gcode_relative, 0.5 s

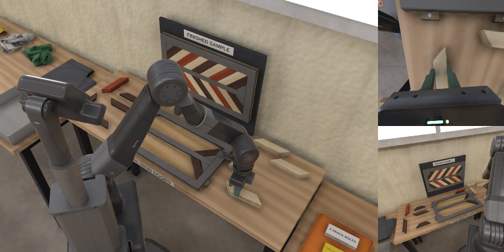R 10 -507 38, 0 0 -100, 74 -68 0, 30. Base. Camera -690 -170 1124, 70 -15 -70, -21 -98 -1

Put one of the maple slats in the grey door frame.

G91 G1 X62.5 Y21.1 Z37.0 A0.1 B-0.1 C9.5 S20.2
